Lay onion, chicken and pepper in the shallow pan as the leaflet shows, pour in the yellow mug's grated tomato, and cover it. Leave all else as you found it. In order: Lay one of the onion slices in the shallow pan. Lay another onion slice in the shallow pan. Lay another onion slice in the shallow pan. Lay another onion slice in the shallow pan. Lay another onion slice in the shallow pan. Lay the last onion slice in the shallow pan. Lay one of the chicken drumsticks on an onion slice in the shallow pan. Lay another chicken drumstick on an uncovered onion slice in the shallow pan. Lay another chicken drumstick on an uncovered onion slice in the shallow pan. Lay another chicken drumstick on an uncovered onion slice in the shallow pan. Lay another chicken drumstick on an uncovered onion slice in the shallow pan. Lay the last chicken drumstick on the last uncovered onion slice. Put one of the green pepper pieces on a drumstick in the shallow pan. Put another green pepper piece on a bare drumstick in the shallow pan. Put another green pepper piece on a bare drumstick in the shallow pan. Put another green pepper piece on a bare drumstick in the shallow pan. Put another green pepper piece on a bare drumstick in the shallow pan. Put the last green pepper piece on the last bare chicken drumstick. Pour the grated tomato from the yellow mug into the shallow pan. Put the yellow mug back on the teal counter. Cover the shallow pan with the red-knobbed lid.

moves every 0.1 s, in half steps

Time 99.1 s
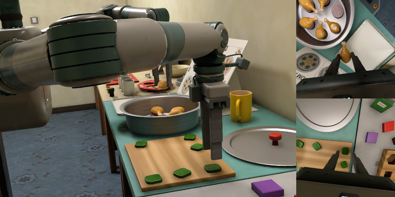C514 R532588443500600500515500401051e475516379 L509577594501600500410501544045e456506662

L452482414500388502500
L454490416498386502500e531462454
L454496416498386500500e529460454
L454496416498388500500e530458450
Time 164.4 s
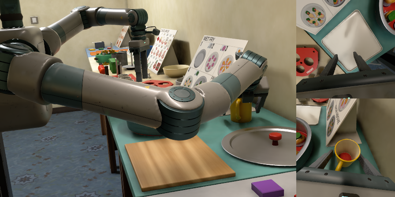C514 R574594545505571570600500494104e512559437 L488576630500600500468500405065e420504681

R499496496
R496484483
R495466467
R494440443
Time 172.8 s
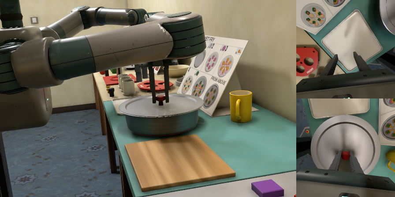C514 R505581545500600500600500494033e519518461 L488576630500600500468500405065e420504681

hold
hold
hold
R498492498
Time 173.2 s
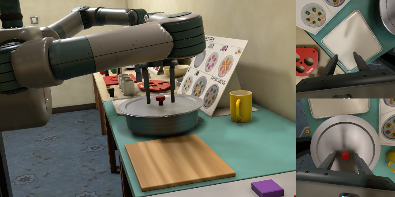C514 R505581545500600500600500494072e519519461 L488576630500600500468500405065e420504681

R498470498
R498440498
R498406498
R498390498e487432504
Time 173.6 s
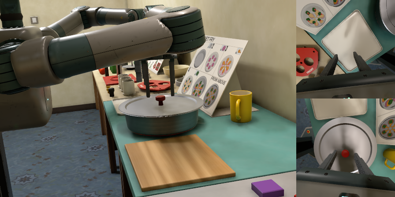C514 R505573545500600500600500494072e518514461 L488576630500600500468500405065e420504681

R496400497e487438504
R498424498e489452504
R498452498
R498472498
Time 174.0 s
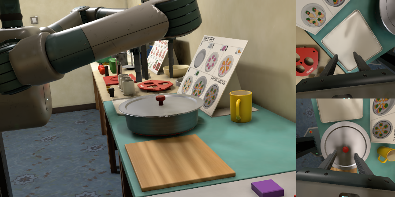C514 R505559545500600500600500494072e516504462 L488576630500600500468500405065e420504681

R498486498
hold
hold
hold
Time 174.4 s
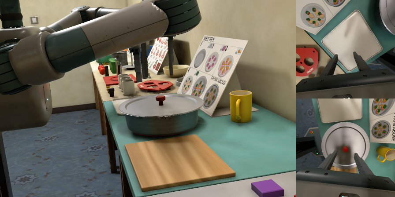C514 R505557545500600500600500494072e516503462 L488576630500600500468500405065e420504681

hold
hold
hold
hold
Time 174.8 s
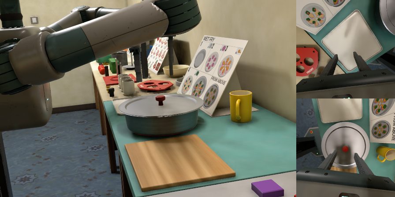C514 R505557545500600500600500494072e516503462 L488576630500600500468500405065e420504681

hold
hold
hold
hold
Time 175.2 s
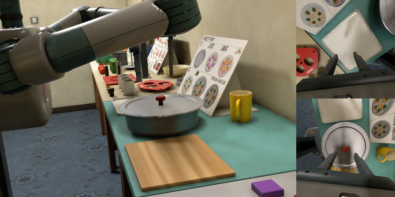C514 R505557545500600500600500494072e516503462 L488576630500600500468500405065e420504681

hold
hold
hold
hold
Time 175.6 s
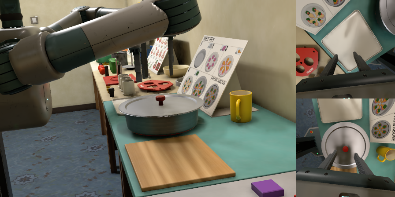C514 R505557545500600500600500494072e516503462 L488576630500600500468500405065e420504681

hold
hold
hold
hold
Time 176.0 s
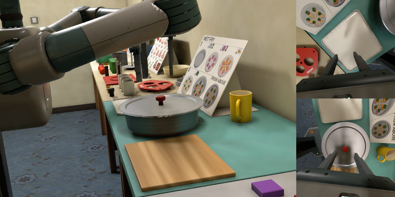C514 R505557545500600500600500494072e516503462 L488576630500600500468500405065e420504681

hold
hold
hold
hold
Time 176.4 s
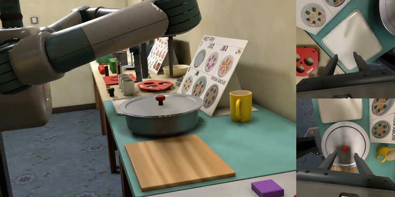C514 R505557545500600500600500494072e516503462 L488576630500600500468500405065e420504681

hold
hold
hold
hold
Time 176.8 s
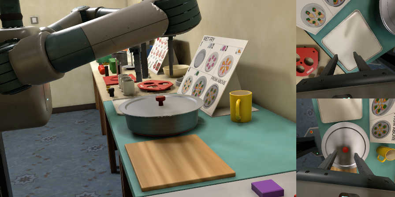C514 R505557545500600500600500494072e516503462 L488576630500600500468500405065e420504681

hold
hold
hold
hold
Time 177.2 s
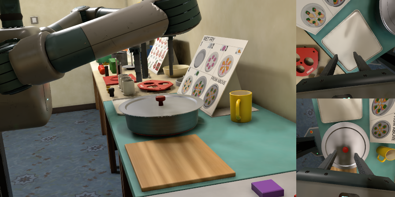C514 R505557545500600500600500494072e516503462 L488576630500600500468500405065e420504681

hold
hold
hold
hold
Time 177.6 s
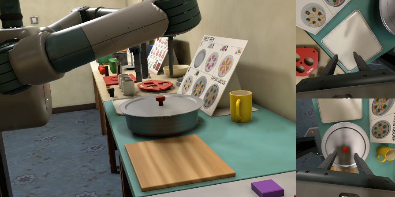C514 R505557545500600500600500494072e516503462 L488576630500600500468500405065e420504681

hold
hold
hold
hold
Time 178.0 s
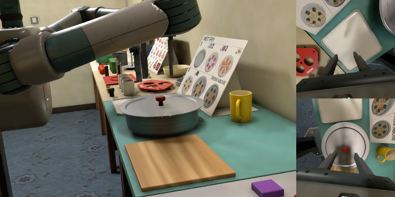C514 R505557545500600500600500494072e516503462 L488576630500600500468500405065e420504681

done
